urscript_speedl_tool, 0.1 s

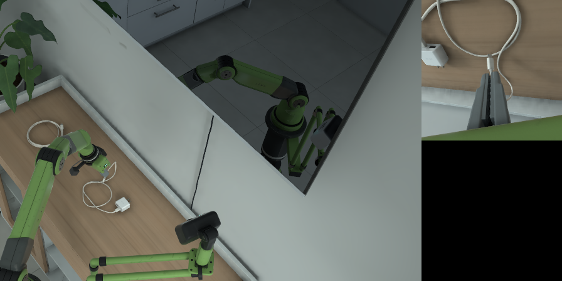R -138 1590 1094, 36 93 8, -76 25 61, 2. Camera 1637, 12 77 63, 99 -16 0

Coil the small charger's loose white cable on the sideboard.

speedl(in_tool([0.037, -0.075, 0.021, -0.43, 0.24, 0.88]), a=5)
rq_move(255)
